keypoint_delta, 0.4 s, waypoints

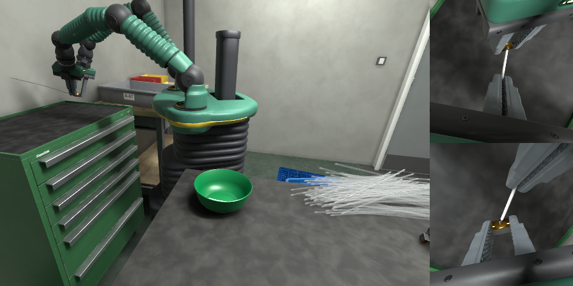R -704 249 1165, -30 95 -12, -70 -31 -64, 27. L -684 228 1094, -25 89 39, 97 21 15, 3. Base. Camera 1310, 1 39 92, 100 -4 0

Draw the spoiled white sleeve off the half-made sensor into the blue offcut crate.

R500500510481491483518507518 L502497500503500502494498501 B500500500
